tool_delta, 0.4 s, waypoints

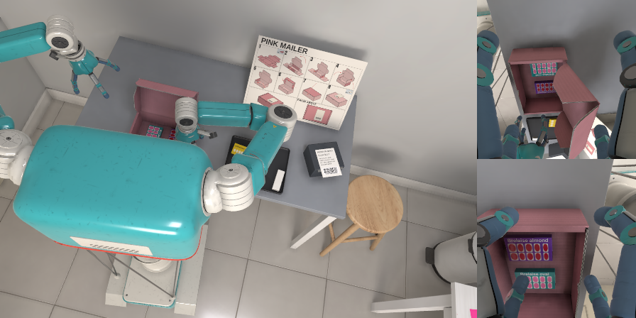R -62 1131 576, 0 100 1, -84 1 -54, 94, tips 0 -54 123, 53 0 123, 0 54 123, -53 0 123. L -359 972 710, 19 98 4, -53 7 84, 126, tips 0 72 123, 73 0 123, 0 -73 123, -73 0 123. Base. Camera 1256, 9 90 42, 99 -10 0

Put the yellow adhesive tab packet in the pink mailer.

R535433501500501538490t500505500i493500500m500495500r506500500 L501500500500500500500i499500500m500501500r500500500
